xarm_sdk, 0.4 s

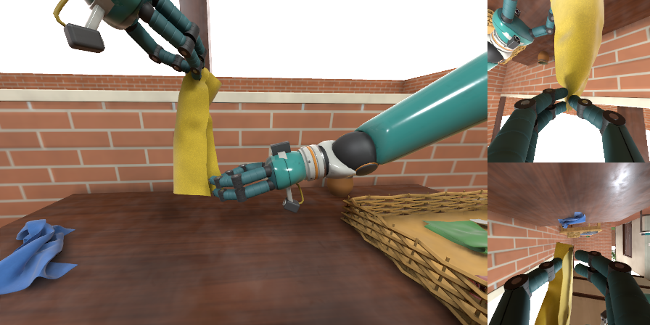R 483 42 175, 7 97 -24, -100 7 -1, 17, tips 0 -17 144, 12 17 146, -12 16 146. L 506 87 372, 72 -51 -47, 57 82 0, 0, tips 0 8 144, 12 -9 146, -12 -8 146. Base. Head 0 14. Camera 201 0 284, 97 0 -25, 0 -100 0
right.set_servo_cartesian([483.3, 41.5, 174.7, -177.6, 76.0, -91.7])
right.set_gripper_position(112)
right.move_thumb(0.0, -17.2, 144.4)
right.move_index(11.5, 16.8, 145.6)
right.move_middle(-11.5, 16.3, 145.7)
left.set_servo_cartesian([506.2, 87.2, 371.9, -179.8, 61.9, 145.2])
left.set_gripper_position(0)
left.move_thumb(0.0, 8.1, 143.7)
left.move_index(11.5, -9.2, 146.2)
left.move_middle(-11.5, -8.2, 145.8)
base.move(0.0, 0.0, 0.0)
head.move(0.0, 14.4)

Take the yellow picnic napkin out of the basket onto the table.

right.set_servo_cartesian([485.5, 40.5, 175.1, -177.6, 76.0, -91.6])
right.set_gripper_position(81)
right.move_thumb(0.0, -14.7, 145.5)
right.move_index(11.5, 14.3, 146.7)
right.move_middle(-11.5, 14.7, 146.9)
left.move_thumb(0.0, -0.7, 139.7)
left.move_index(11.5, -0.3, 142.2)
left.move_middle(-11.5, -0.3, 142.5)
base.move(0.1, -0.2, 0.0)
